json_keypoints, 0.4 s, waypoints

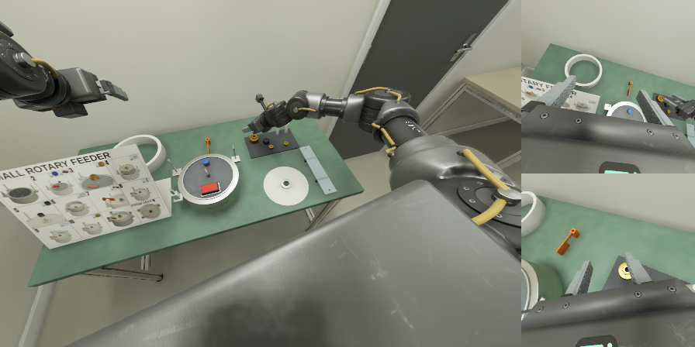R 707 -231 934, 66 36 -66, 48 -88 0, 59. L 603 179 1234, 74 -4 -67, -5 -100 0, 110. Base. Camera 115 -29 1475, 51 -22 -83, -40 -92 0
{"right": {"points": [627.9, -274.2, 1013.1, 688.1, -196.7, 933.6, 725.6, -266.0, 933.5]}, "left": {"points": [513.9, 183.3, 1314.4, 599.4, 114.0, 1233.8, 606.3, 243.8, 1234.2]}, "base": [0.0, 0.0, 0.000]}

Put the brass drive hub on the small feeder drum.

{"right": {"points": [645.4, -296.3, 937.3, 714.1, -223.9, 859.9, 744.9, -296.4, 859.5]}, "left": {"points": [514.4, 183.9, 1314.1, 599.8, 114.6, 1233.4, 606.6, 244.4, 1233.8]}}
